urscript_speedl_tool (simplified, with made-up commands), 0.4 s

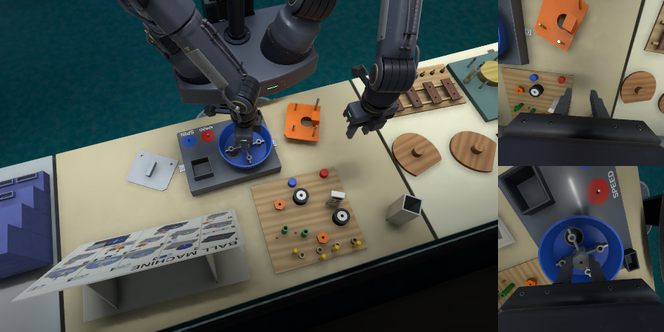R -15 816 451, 0 100 0, 2 0 100, 29. L 286 730 431, 0 100 0, 96 0 29, 35. Base. Camera 913, 0 91 41, 100 0 0

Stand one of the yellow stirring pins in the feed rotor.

right: speedl(in_tool([0.000, 0.000, 0.000, 0.00, 0.00, 0.54]), a=5)
right: rq_move(197)
left: speedl(in_tool([0.000, 0.000, 0.000, 0.00, 0.00, 0.00]), a=5)
left: rq_move(174)
set_base([0.000, 0.000, 0.000])
